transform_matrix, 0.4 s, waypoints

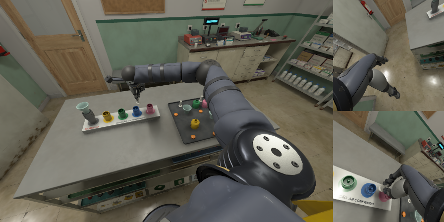R 648 -281 160, 0 0 -100, 82 -57 0, 6, tips 14 32 125, 24 50 126, 7 55 125, -9 41 61, -21 40 55. L 349 506 295, 0 0 -100, -100 0 0, 96, tips 15 12 123, 21 -106 124, 4 -106 125, -13 -107 122, -28 -104 102. Base. Head -41 45. Camera 112 -53 591, 54 -46 -70, -65 -76 0
right matrix: 0.570 0.822 -0.001 0.648 0.822 -0.570 0.000 -0.281 0.000 -0.001 -1.000 0.160; gripper: 0.006; thumb: 0.014 0.032 0.125; index: 0.024 0.050 0.126; middle: 0.007 0.055 0.125; ring: -0.009 0.041 0.061; little: -0.021 0.040 0.055
left matrix: 0.000 -1.000 0.000 0.349 -1.000 0.000 0.000 0.506 0.000 0.000 -1.000 0.295; gripper: 0.096; thumb: 0.015 0.012 0.123; index: 0.021 -0.106 0.124; middle: 0.004 -0.106 0.125; ring: -0.013 -0.107 0.122; little: -0.028 -0.104 0.102
base: 0.000 0.000 0.000
head: -0.708 0.781

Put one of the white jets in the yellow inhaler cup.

right matrix: 0.462 0.887 0.004 0.708 0.887 -0.462 0.000 -0.145 0.002 0.004 -1.000 0.147; gripper: 0.000; thumb: 0.016 0.039 0.123; index: 0.024 0.050 0.125; middle: 0.006 0.053 0.124; ring: -0.010 0.041 0.061
